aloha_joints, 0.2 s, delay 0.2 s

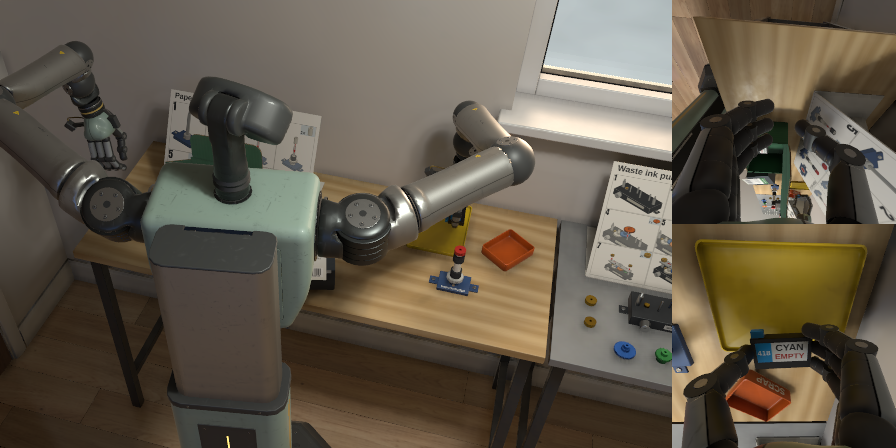R joints 104 60 -121 83 -71 9 117, 544 -472 70, 2 0 -100, 100 -8 2, 63, tips 0 -43 145, 23 28 146, 0 37 147, -23 36 147. L joints 126 61 -133 91 -75 31 -73, 512 407 185, -5 -26 -97, 98 -18 0, 24, tips 0 22 145, 23 -20 146, 0 -20 146, -23 -20 146. Torso joints 677. Base. Camera -951 -254 1430, 72 5 -69, 9 -100 2
[2.199, 1.059, -2.316, 1.586, -1.304, 0.543, -1.278, 0.19, 0.000, 0.022, 0.145, 0.023, -0.020, 0.146, 0.000, -0.020, 0.146, -0.023, -0.020, 0.146, 1.814, 1.039, -2.120, 1.442, -1.232, 0.156, 2.048, 0.50, 0.000, -0.043, 0.145, 0.023, 0.028, 0.146, 0.000, 0.037, 0.147, -0.023, 0.036, 0.147, 0.677, 0.000, 0.000, 0.000]

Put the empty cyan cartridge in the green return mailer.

[2.199, 1.060, -2.316, 1.587, -1.305, 0.542, -1.278, 0.19, 0.000, 0.022, 0.145, 0.023, -0.020, 0.147, 0.000, -0.020, 0.147, -0.023, -0.020, 0.147, 1.824, 1.051, -2.110, 1.492, -1.248, 0.143, 2.065, 0.38, 0.000, -0.027, 0.143, 0.023, 0.029, 0.146, 0.000, 0.023, 0.145, -0.023, 0.023, 0.145, 0.677, 0.000, 0.000, 0.000]
